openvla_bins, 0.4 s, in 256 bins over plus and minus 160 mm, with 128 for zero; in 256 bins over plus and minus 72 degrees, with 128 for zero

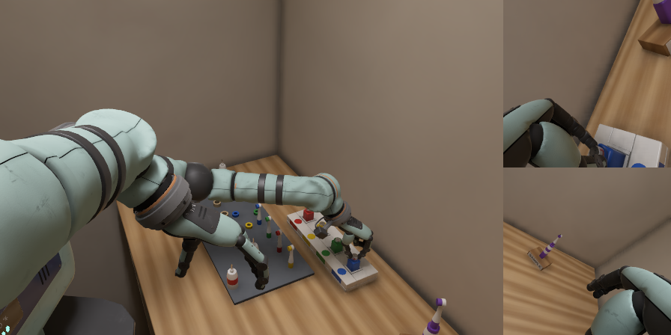R -39 131 501, 1 84 54, 99 4 -9, 81, tips 13 -10 103, 18 89 104, 3 90 105. L 252 212 979, 2 84 55, -100 -3 8, 4, tips 13 -27 104, 13 -48 105, 6 -38 52. Base. Camera 1586, -2 -84 -54

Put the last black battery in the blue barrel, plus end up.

128 128 128 128 128 128 255 128 128 128 128 128 128 128 128 128 128 127 128 128 128 128 20 127 138 130 127 119 131 128 128 128 128 128 128
